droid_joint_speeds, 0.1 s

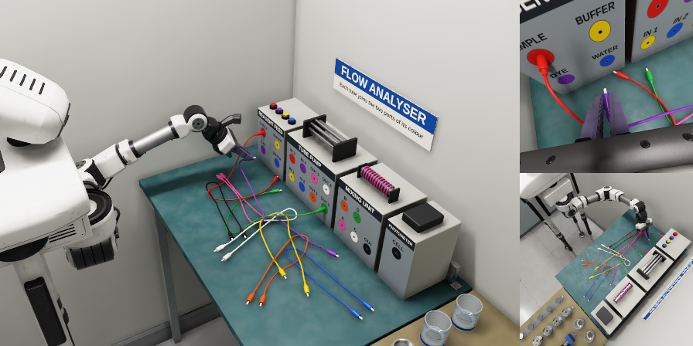R joints -84 78 71 99 98 66 2, 798 279 95, 67 -17 -72, -23 -97 1, 10. Torso joints 572. Base. Camera 150 -954 1028, 40 71 -58, 87 -49 0

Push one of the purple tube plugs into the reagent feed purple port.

[0.10, -0.01, 0.14, -0.29, 0.45, -0.20, -0.46, 1.00, 0.000, 0.000, 0.000, 0.00]
